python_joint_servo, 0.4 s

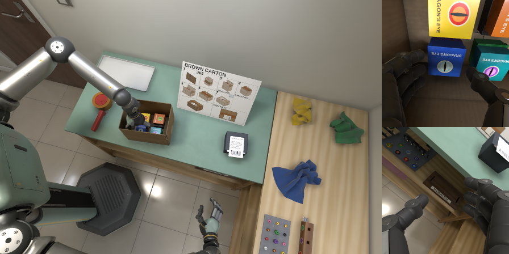R joints 68 53 -97 42 -31 60 95, 658 -428 89, 38 74 -56, 88 -10 46, 52, tips 0 -35 145, 23 35 147, 0 35 147, -23 34 146. L joints 100 21 -124 94 -55 13 -53, 525 96 95, -7 -10 -99, 81 -58 0, 60, tips 0 40 145, 23 -38 146, 0 -38 147, -23 -38 147. Torso joints 805. Base. Camera 583 -397 1224, 16 31 -94, 88 -47 0
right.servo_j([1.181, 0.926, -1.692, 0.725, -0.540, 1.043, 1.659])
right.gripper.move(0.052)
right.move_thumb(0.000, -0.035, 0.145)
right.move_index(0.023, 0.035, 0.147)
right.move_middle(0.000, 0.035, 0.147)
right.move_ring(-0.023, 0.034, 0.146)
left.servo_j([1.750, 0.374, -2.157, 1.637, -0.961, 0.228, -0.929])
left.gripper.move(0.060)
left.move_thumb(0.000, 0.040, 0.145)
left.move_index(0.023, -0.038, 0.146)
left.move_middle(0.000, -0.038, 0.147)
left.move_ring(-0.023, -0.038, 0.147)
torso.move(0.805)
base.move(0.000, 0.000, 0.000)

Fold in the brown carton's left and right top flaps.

right.servo_j([1.181, 0.925, -1.693, 0.722, -0.540, 1.045, 1.659])
right.gripper.move(0.050)
right.move_index(0.023, 0.033, 0.147)
right.move_middle(0.000, 0.034, 0.147)
right.move_ring(-0.023, 0.033, 0.146)
left.servo_j([1.931, 0.389, -2.073, 1.643, -1.107, 0.405, -0.944])
left.gripper.move(0.094)
left.move_thumb(0.000, 0.058, 0.145)
left.move_index(0.023, -0.056, 0.147)
left.move_middle(0.000, -0.056, 0.147)
left.move_ring(-0.023, -0.056, 0.147)
